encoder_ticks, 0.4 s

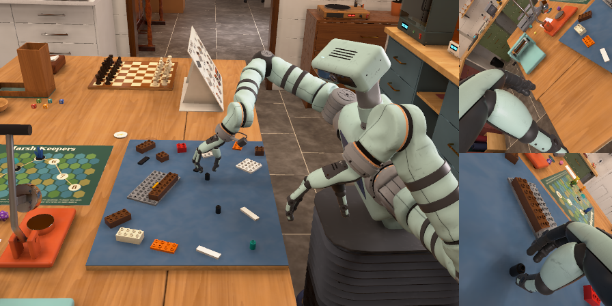R joints 119 66 -93 120 85 -79 108, 567 -119 59, 0 0 -100, 100 7 0, 28, tips 13 19 104, 20 60 105, 5 59 105. L joints -24 94 98 113 151 -130 74, 369 422 303, 0 0 -100, -100 0 0, 81, tips 13 10 103, 18 -89 104, 3 -90 105. Torso joints 94. Base. Camera 566 1036 775, -5 -87 -50, -100 4 3
3399,2804,984,3415,3013,1152,3275,28,13,19,104,20,60,105,5,59,105,1779,3122,3163,3332,3765,570,2894,81,13,10,103,18,-89,104,3,-90,105,94,0,0,2048

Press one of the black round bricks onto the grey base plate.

3368,2792,977,3415,2965,1161,3288,28,13,19,104,20,60,105,5,60,105,1779,3122,3163,3333,3765,570,2895,81,13,10,103,18,-89,104,3,-90,105,94,0,0,2048
